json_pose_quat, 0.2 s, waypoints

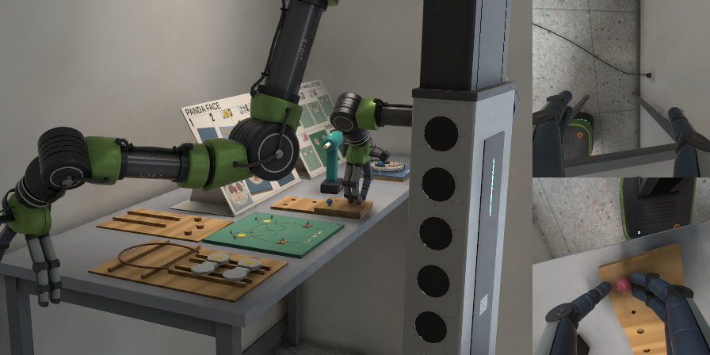R 236 -272 37, 0 0 -100, 2 100 0, 26, tips 0 -22 145, 12 21 147, -12 21 147. L 390 647 67, 12 12 -99, 99 -1 12, 126, tips 0 75 145, 12 -74 147, -12 -74 147. Base. Camera -563 1332 495, 55 -81 -23, -83 -56 0
{"right": {"position": [0.236, -0.272, 0.037], "rotation": [0.000, 0.011, 1.000, 0.001], "gripper": 0.026, "thumb": [0.000, -0.022, 0.145], "index": [0.012, 0.021, 0.147], "middle": [-0.012, 0.021, 0.147]}, "left": {"position": [0.390, 0.647, 0.067], "rotation": [0.001, -0.707, -0.702, -0.085], "gripper": 0.126, "thumb": [0.000, 0.075, 0.145], "index": [0.012, -0.074, 0.147], "middle": [-0.012, -0.074, 0.147]}, "base": [0.000, 0.000, 0.000]}

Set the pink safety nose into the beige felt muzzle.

{"right": {"gripper": 0.018, "thumb": [0.000, -0.018, 0.145], "index": [0.012, 0.016, 0.147], "middle": [-0.012, 0.016, 0.147]}, "left": {"rotation": [0.001, -0.707, -0.702, -0.086]}}
